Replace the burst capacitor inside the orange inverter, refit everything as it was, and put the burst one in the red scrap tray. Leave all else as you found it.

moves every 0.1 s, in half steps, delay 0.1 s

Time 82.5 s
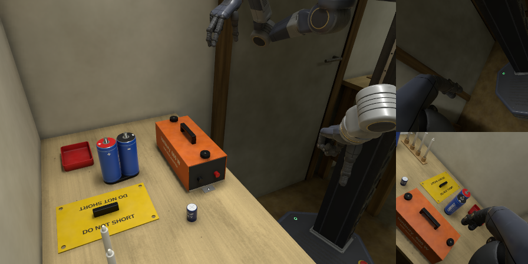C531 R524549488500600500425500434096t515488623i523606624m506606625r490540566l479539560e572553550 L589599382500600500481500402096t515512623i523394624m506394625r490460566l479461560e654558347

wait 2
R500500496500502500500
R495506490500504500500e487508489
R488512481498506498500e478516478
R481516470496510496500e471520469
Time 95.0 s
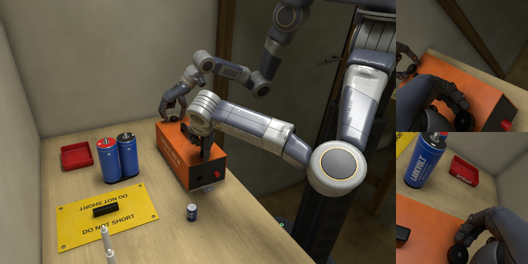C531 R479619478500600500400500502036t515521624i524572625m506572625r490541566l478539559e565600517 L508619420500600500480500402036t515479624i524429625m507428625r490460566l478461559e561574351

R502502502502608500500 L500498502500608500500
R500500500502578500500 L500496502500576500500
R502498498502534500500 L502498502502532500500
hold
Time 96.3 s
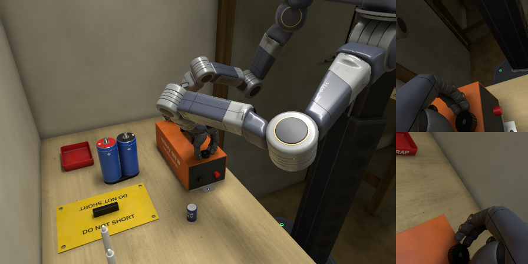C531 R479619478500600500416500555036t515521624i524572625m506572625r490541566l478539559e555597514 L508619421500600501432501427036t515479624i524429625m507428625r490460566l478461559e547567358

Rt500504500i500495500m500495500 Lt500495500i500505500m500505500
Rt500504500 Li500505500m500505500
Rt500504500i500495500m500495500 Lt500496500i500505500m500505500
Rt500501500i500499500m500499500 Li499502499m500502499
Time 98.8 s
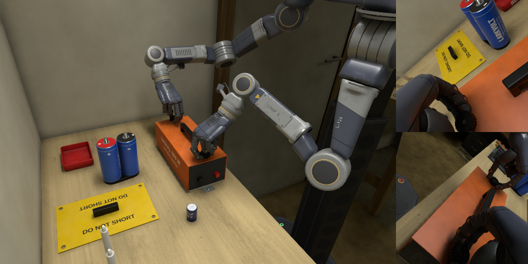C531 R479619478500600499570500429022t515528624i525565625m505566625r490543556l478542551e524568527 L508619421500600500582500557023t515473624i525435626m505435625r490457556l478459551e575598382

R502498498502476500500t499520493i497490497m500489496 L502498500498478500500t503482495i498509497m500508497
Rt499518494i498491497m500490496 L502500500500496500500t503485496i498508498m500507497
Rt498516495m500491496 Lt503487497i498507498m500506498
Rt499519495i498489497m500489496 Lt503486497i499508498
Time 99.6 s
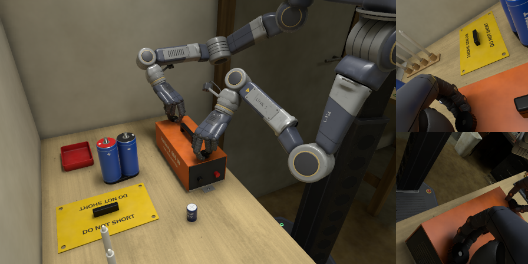C531 R479619478500600500580500440025t515527624i524566625m506567625r490543556l478542551e523567526 L508619421500600500573500569026t515474625i524434626m506434626r490457556l478458551e574598382

R502500500502572500500t500497500i500503500m500503500 L502500500500572500500t500503500i500497500m500497500
R504500500502588500500t500496500i500503500m500504500 L504500498500588500500t500504500i500496500m500496500e582514478
R504498500500592500500i500503500 L504498498500592500500i500496500m500496500r500501504l500500502
R504498498500594500500i500502500r500499501l500500501 L502498500500594500500l501502505e542494458
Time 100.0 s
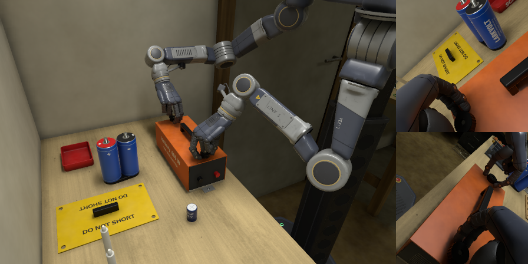C531 R479619478500600500538500408033t515523624i525570625m506571625r490543556l478542551e536577535 L508619421501600500598499521033t515478625i524430626m506430626r490457556l478458551e589600377

R502500498500600500500r500498504l500499504 L502498498500600502500t500500499r501503504l501504504
R502500498500604500500i499500500l500499503 L502500496500606500500t500499500m501500500r500501505l501502504
R504498498500608500500r500498506l501498505e587556482 L502502496500608500500r500501505l500500503
R504498498500610500500l501499504 L502500496500608500500r500499503l500499503
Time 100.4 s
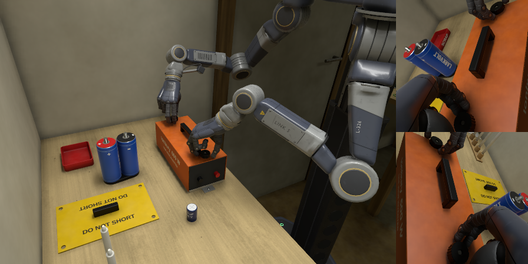C531 R479619478500600500463500407035t515522624i524571625m506572625r490541559l478541554e555590534 L508619421500600499584499447036t515478624i524428626m506428626r490460563l478461557e586592359

R502498498500610502500r500499504l500500503 L502500496500610498500r500500502l500500502
R502500500500612500500l500500502 L500500496500614498500
R502500500500614500500r500500502 L500498498500614498500
R502500500502612500500r500500502 L500498500502612498500i499500500r500500501
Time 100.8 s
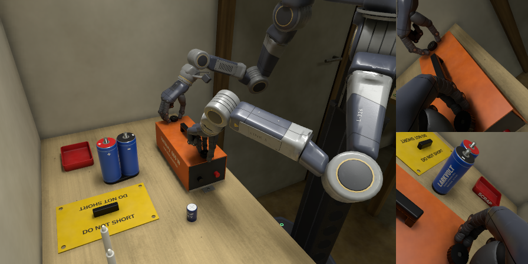C531 R480619478500600499406500467035t515522624i524571625m506572625r490540564l478540558e567599521 L509619421500600499516499401035t515478625i524428626m507428625r490460565l478461559e568577349

R502500500502612498500l501500501e455496474 L500498502502614500500
R502502502502612498500 L500498502500614500500
R500500502502584500500 L500498502500584500500
R502498500502540502500 L500498502500538500500i501500500
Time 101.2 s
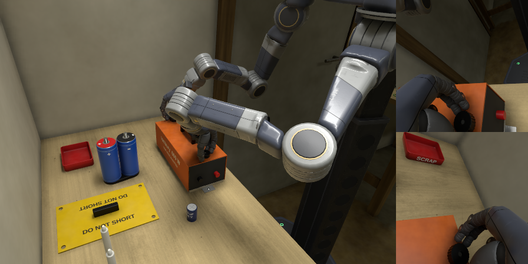C531 R479619478500600499411501547035t515522624i524571625m506572625r490540566l479539559e556597515 L508619421500600500438500421035t515478625i523428626m507428626r490460566l478461559e548567358

hold
hold
L504498500
hold
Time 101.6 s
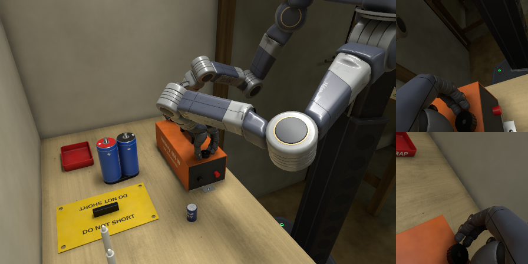C531 R480619478499600500417499555035t515522624i524571625m506572625r490540566l479539559e555597514 L508619421500600500431500427035t515478625i524428626m507428626r490460566l478461559e547567358

Rt500505500i500495500m500495500 Lt500494500i500506500m500506500
hold
Ri500495500m500495500 Lt500494500i500506500m500505500
Rt500501500i500499500m500499500 Lt501490497i499505499m499505498r500500499l501500500
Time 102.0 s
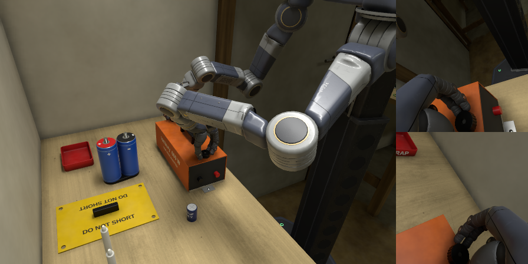C531 R479619478500600500416500555028t515525624i524567625m506568626r490540566l479539559e555597514 L508619421500600500432500427028t515475625i524432626m507433626r490460566l478461559e547567358

Rt502523493i499489497m500489496r500501498l500500499 Lt502474491i498511496m499511495r500500497l501500498
Rt505542481i497479492m499480490r500500497l500500497 Lt504467487i498515495m499515493
R502498500500488500500t506547475i497476490m499477488r500500497 L504498502500490500500t503471489i498513495m500513494r500500497l501500497
R502498502500448498500t505543478i497479491m499479489r500500497l501500498e530506521 L504498502500450500500i498514495m500514494r500500497e539518470
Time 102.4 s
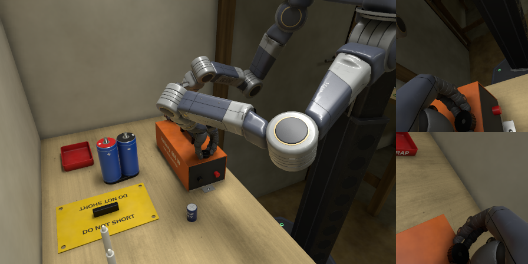C531 R480619478500600500416500554023t516528624i524565625m506566625r490540564l479540557e556597515 L508619421500600500432500426023t515472624i524434625m506434625r490460564l479461557e548567358

R502498502500408498500t505539481i497480492m499480491r500500497l501501498 L504498502500408502500t503473490i498513496m500513495r500500497l501500498
R502498500500392500500t504534485i496484494m498483493r500500497l501501498 L504498502500392502500t503474491i498512497m499512496r500500497l500500498e595548457
R502498500500388502500t503527490i497487496m499487495r500500497l500500498 L504498502500390500500t503477492i498510497m500511496r500500497l500500498
R500500500498388500500t502519495i498491498m499491497r500500497l500500498e499484550 L502498502502388500500t503479494i498509498m500510497l500500498
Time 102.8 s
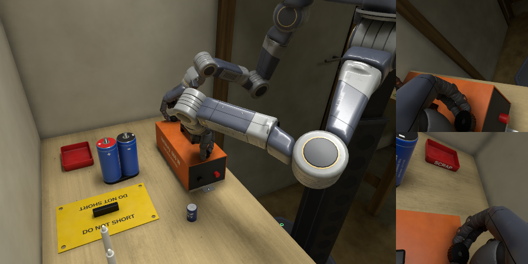C531 R480619478501600501401501490022t515528624i524565625m506566625r490540560l479540555e566599521 L508619421500600499492499400024t514472624i524434625m506434625r490460560l479460554e566577349

R500500502498388500500t501513497i499494499m500493498l500500498 L502500502500388500500t503483495i498508498m500508497r500499497l500499498
R502500502498390500500t501511497i499495499m500495499r500501498l500501498 L502500502500390500500t503484496i498507498l500499498
R502500500498392500500t500510498i499496499m500496499 L502500502500392502500t503486496i499507498m500507497
R502500500500394500500i499495499l500501499 L500498500500394502500r499499499l500499499
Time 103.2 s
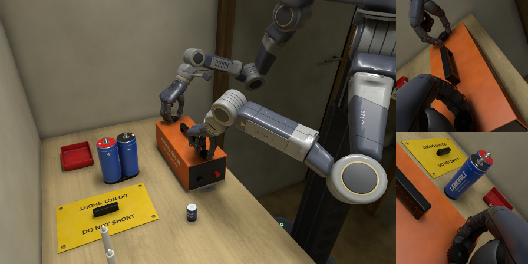C531 R480619478501600500441501419024t516526624i524565625m506566625r491541557l479541552e556590534 L509619421501600500569500428025t514473624i524434625m506433625r490459557l479460552e585589355

R502500500500394500500t500517495i499492497m500492497r499501499 L500498500500394500500t503482495i499508498m500509497
R500500500498396500500t501523493i499489497m500490496 L500498500498396500500t504477493i498511497m500511496r500498499
R500500500498402500500r499502499 L502498500498402500500t504475492m499512496
R502500500500408500500t501525491i498488496m499488495e418438477 L502498500498406500500m499511496e463512556
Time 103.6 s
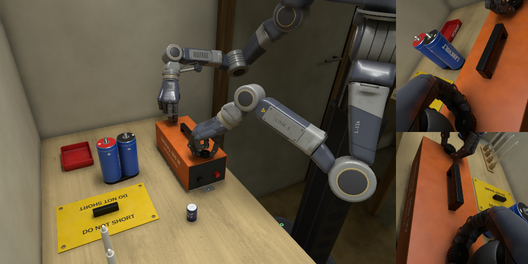C531 R479619478500600500516500401023t516527624i524565625m506566625r490542557l478542551e537578535 L508619421501600501600499497024t515473624i524434625m506434625r490458556l478459551e589599375

R502500500500408500500t501524492m499489496 L502498500498408500500t503477493m500510496
R502500500500408500500t501523492 L502500498498408500500e412486526
R502498498500422500500 L502498500498420500500t503479493i498510497
R502498498502458500500 L502496500498456500500t502480494i498509498m500509497
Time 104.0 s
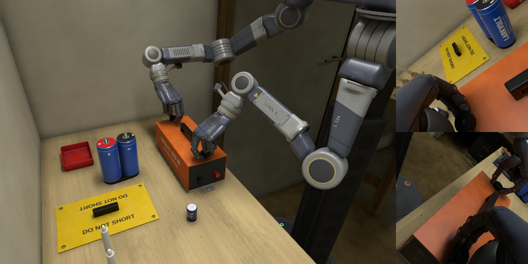C531 R479619478500600499574499433023t517528624i524566625m505566625r490543556l478542551e523567527 L508619421500600501579499561024t515473624i524434625m506434625r490457556l478459551e574598382

Rt499522493 Lt502481495
hold
Lt503482495i499509497m500509497
R502500498500498500500t499520494i498488497m501490496 Lt502485496i499508498m500508497
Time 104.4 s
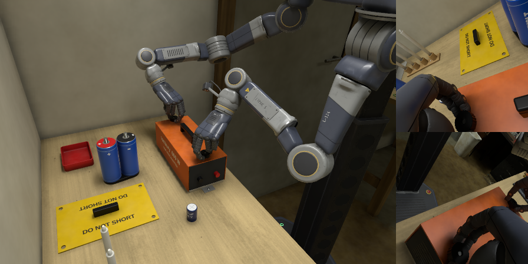C531 R479619478501600500581500442023t516528624i524566625m505566625r490543556l478542551e522566526 L508619421500600500571500570024t515472624i524433626m506433626r490457556l478459551e572597383

Rt499519494i498489497 Lt502486496i499507498m500507497
R502498500 L502498498t502487496
Rt499518494i498490497m500491497
Rt499517495 L504496498t502485496
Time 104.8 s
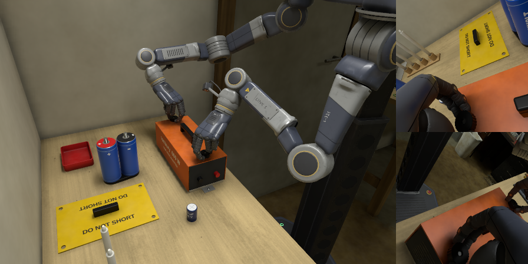C531 R479619478501600500582499443023t516527624i524566625m507566625r490543556l478542551e521566525 L508619421500600500571500570025t515473624i524434625m506434625r490457556l478459551e573597383

Rt499518494 Lt502480494i498509497m499509497
Rt500521494i498488497m499489496 Lt502476492i498512496m499511495
Rt500518494i498490497m499490496 Lt501479494i498510497m500510497
R502500498500504502500t500508498i499496499m500496499 L502496498500502500500t500492498i500504499m500504499
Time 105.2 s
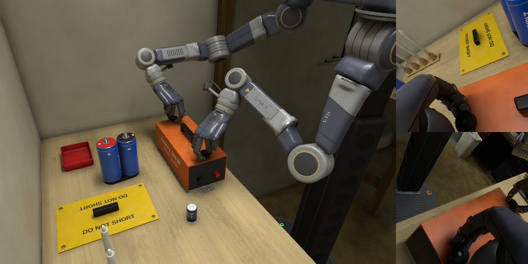C531 R479619478501600500582499443023t516528624i524566625m506566625r490543556l478542551e521566525 L508619421500600500571500570024t516473624i524433625m506434625r490457556l478459551e573597383

R502500498500510502500t500499500i500501500m501500500 L502496498500508500500t500501500i500499500m501499500
R502500498500538500500t500498500i500502500m501502500 L502498498500536500500t500502500i500498500m500498500
R502500500502572500500t500497500i500503500m500503500 L502498498500570500500t500503500i500497500m500497500e566514474
R504498500502588500500t500496500i500503500m500504500 L504498498500588500500t499503500i500496500m500496500e582514474
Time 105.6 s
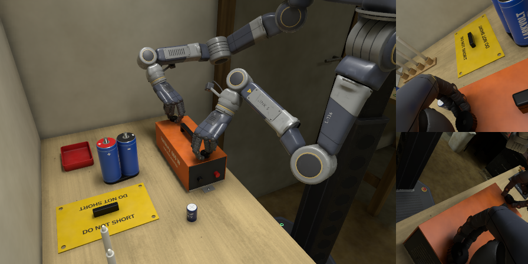C531 R479619478501600500568500427028t515525624i524569626m507568626r490543556l478542551e527570530 L508619421501600500584499554029t516475625i524432625m506432625r490457556l478459551e580599380

R504498500500592500500e572550542 L504498500500592502500t499503500e574508475
R504498500500592502500t500498500i500502500r500499502l500499502 L502498502500594502500r500501501l500501501
R502500500500598502500r501497503l501497503 L502500500500598500500t500501500m500499500r500503503l501502503e514478432
R502500498500604500500r500498506l500498505 L502502498500606500500r500502506l500502505
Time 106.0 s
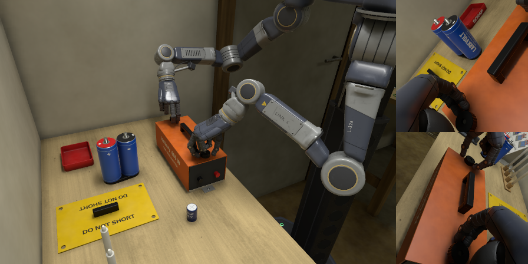C531 R480619478500600501514501401034t515522624i524571626m507572626r490542557l478541552e540579536 L508618421500600500600500496035t516478625i524428625m506429625r490457556l478459551e590600375

R502498496500608500500r500499504l500499503 L502502496500610500500r500501504
R502498496500610500500l500500502 L504500496502610498500t499500500r500500503l500500502
R502498498500610500500r500500502l501500502 L502498496502610498500r500500502l501500502
R502498500500612500500r500500502 L500498498502612500500
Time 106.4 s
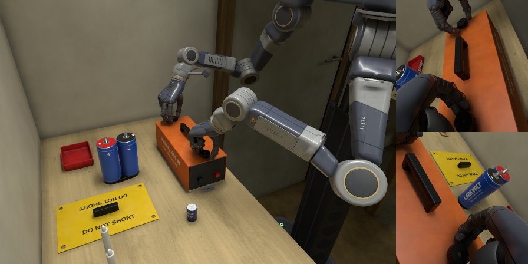C531 R479619478501600500429500429035t515522624i524572626m507572626r490540562l478539556e562595529 L509619420500600499558499418036t515479625i524428625m506428626r490460562l478461556e579584351

R504500500502614500500r500500502e523528444 L500498500502614500500r500500502
R504502502502612500500r500500502l500500502 L500496502500612500500r500500502l500500502
R502502502502610500500r500500502 L500496502500612500500r500500502
R502500502502614500500e429484470 L500498502502614500500r500500502
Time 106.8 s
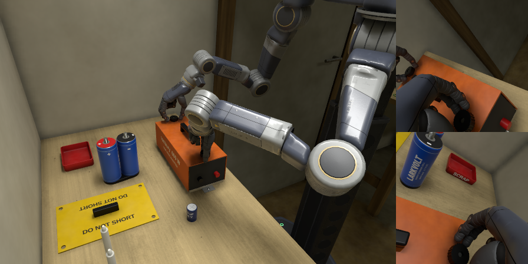C531 R479619478501600499400501506035t515522624i524572626m507572626r490540565l479539559e563599519 L509619420500600499476499403036t515479625i524428625m506428626r490460564l479461558e557572352

R502498500502590500500r500500501 L500496504502590500500
R502498500502544500500 L500496502500542500500
R504500500 L504498500
hold
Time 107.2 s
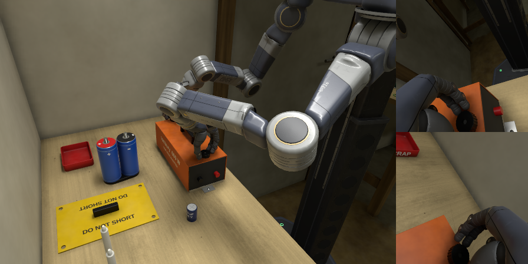C531 R479619478500600499417500555035t515522624i524572626m507572626r490540566l478539559e554596515 L508618421500600500431500427036t515479625i524428625m506428626r490460566l479461559e547567358

L504500500500500500500
hold
hold
hold
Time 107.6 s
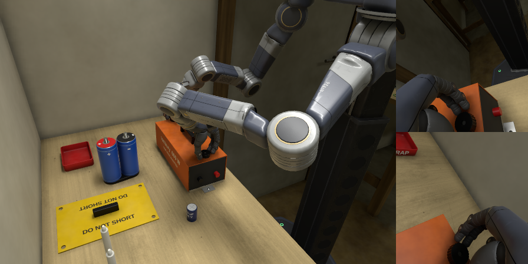C531 R479619478500600500416500555035t515522624i524572626m507572626r490540566l478539559e554596515 L508619421500600500431500427036t515479625i524428625m506428626r490460566l479461559e547567358

hold
L504500502
R504498500
hold
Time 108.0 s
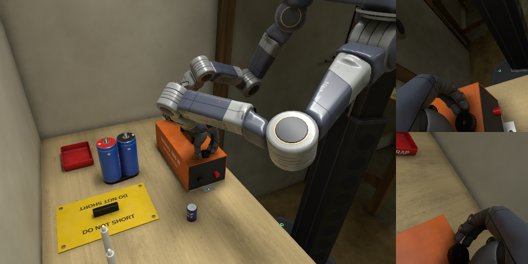C531 R479619478500600500416500555035t515522624i524572626m507572626r490540566l478539559e554596515 L508619421500600500431500427036t515479625i524428625m506428626r490460566l479461559e547567358

hold
Rt500503501i500495500m500495500 Lt500495500i500504500m500505500
Rt500504501m500494500 Lt500494500i500505500
Rt500505500i500494500m500494500 Li500505500m500506500
Rt500505499i499497500m499497499 Lt501494499i499502500m500502499
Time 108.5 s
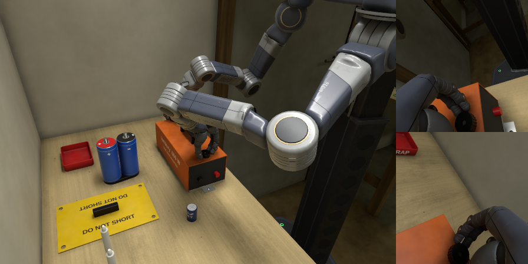C531 R479619478500600500416500555028t515525625i524567626m507568626r490540566l478539559e554596515 L508619421500600500431500427028t515475625i524432625m506432626r490460566l479461559e547567358

Rt501517495i499492498m499492496r500500498l501500498 Lt502477493i498509497m499510496r500500498l500500498
Rt502528490i498488496m499486494r500500497 Lt504464485i498516494m499516492r500500497l501500497
R502498502500492500500t502522493i499490497m500489496r500500497l501500497 L502498502500492500500t505462483i498518494m499517492
R502498502500450500500t502520494r500500497 L504498502500450502500t505461482i498519493m500519491r500500497l501499497
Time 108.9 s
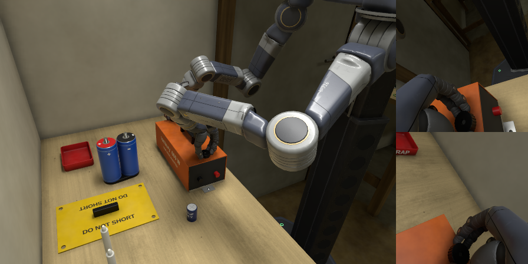C531 R479619478501600500416501555024t515527624i524565625m506567625r490540564l479539558e554596515 L508619421500600500431500427024t515473624i523434625m506434625r491460564l479461557e547567358

R502498502500406500500t501519494m500490496r500500497l501500497 L504498502500408502500t504462483m500519492r500500497e578540455
R504498502500390500500i498492497r500500497e555508533 L504498502500390500500t504466485i497517494m500517493l500500498
R502498500500388502500t501521493i498491497r500500497l500500498 L504498502500386500500t503471489i497513496m499514495r499500497l500500498
R502498500498386502500t501522493i498490497m500489496r500501497l500500498 L502498502500386502500t504478493i498509498m499511496l500500498
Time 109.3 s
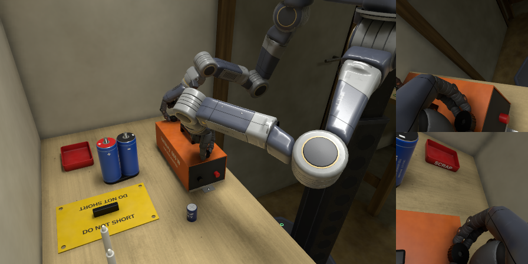C531 R480619478501600501401501490024t516527624i524566625m506567625r490540560l479539555e565598522 L508619421500600499492499400023t514472624i524435625m506434625r491460560l479460554e567577349

R502498502498384500500t501523492i499489497l500501498e466466569 L502498502500384502500t503482495i499508498m500509497r500499497l500499498
R502498502500388500500t501525491i498488496m499488495r500501498 L502500502500386500500t503485495i499507498m500508497r500499498
R502498502500392500500t501524491l500501499 L502498502502390500500t502487497i499506499m500507498l500499499
R500498500498392498500t501523492r499501499l500501499 L502498500500392502500m500508497r500499499l500499499
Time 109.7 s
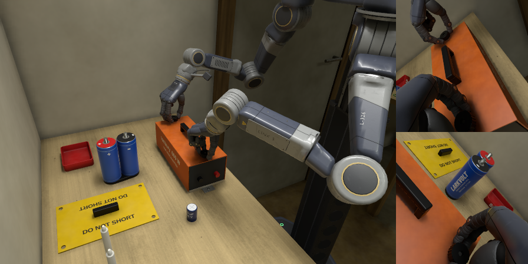C531 R480619478500600501442501418023t516528624i524566625m506567625r490541557l479540552e555589536 L509619421501600500570499429024t514473624i524434625m506433625r490459557l479459552e585589356

R500498500498394498500t501525491m500488495 L500498500500394502500t503481494i498509497m500510496
R500498500498398500500t501528490i499486496m500487495r500501499l500501499 L500498500500396500500t503478493i498511497m500512496r500499499
R500498500500404500500r500501499l500501499 L502498500498402500500t503479493i499510497m500511496r499499499
R502498498500408500500t500527490 L502498498498408500500t503477493e459508552
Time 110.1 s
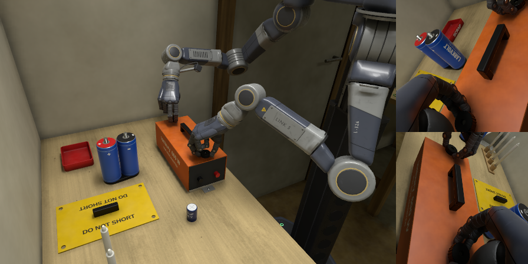C531 R480619478500600500508500400023t516528624i524566625m505566625r490542557l478541551e541580537 L508619421500600501600500490024t514473624i523434625m506434625r490458557l478459551e590598371

R502498498500408500500t500524491i498487496m501488495r500501499 L504498498498408500500t503478493r500499499
R502498498502406500500t499522492i498488496m501489496 L502498498498406500500t503479493i498509497
R502496498502422500500t499520493i498489496e441450451 L502498500500424500500t503481494m499510496e422484523
R502496498502460500500t499520494i498490497m500489497 L502498500500462502500
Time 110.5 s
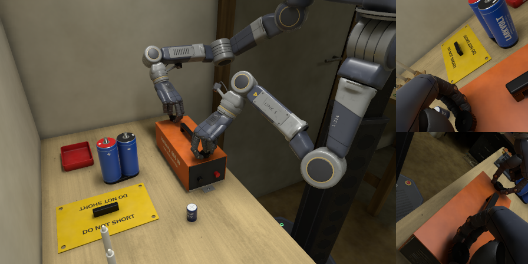C531 R479619478500600500575500434023t516528624i525566625m507567625r490543556l478542551e522566527 L508619421500600500578500563024t515473624i524434625m506434625r490457556l478458551e574598382

Rt500519494m499489496 Lt503480494
L504496500500498500500t503478493i498510497m500511496
Lt502477493i498511497
Lt502479493i498510497m500510496
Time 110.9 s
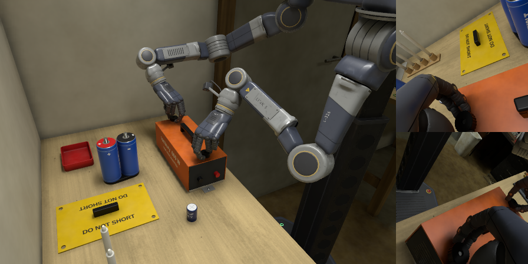C531 R479619478500600500581500442023t515528624i525566625m506567625r490543556l478542551e522565526 L508619421500600500571500571024t515472624i524434625m506434625r490457556l478458551e572597383

Rt500511497i499494498m500494498 L502498498500502500500t501488497i499506499m500506498
R504498498500504500500t500501500i500499500m500499500 L502498498500506500500t500499500i500501500m500501500
R504498498500524500500t500499500i500501500m500501500 L502498498500524500500t500501500i500499500m500499500
R502498498502558500500t500498500i500503500m500503500 L504500498500558500500t500502500i500498500m500497500
